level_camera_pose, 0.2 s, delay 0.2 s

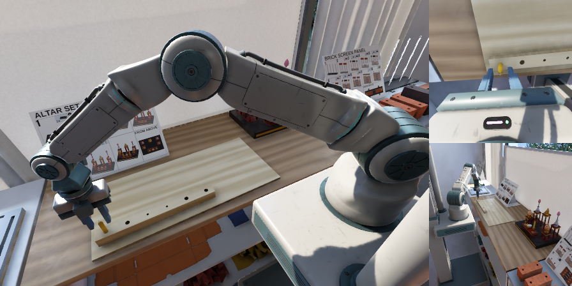R -343 496 332, 0 100 0, 91 0 42, 32. Base. Camera 587, -4 60 80, 100 6 0
R414624333500600500591500542032 B500500500

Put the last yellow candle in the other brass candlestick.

R414629333499600500591501542026
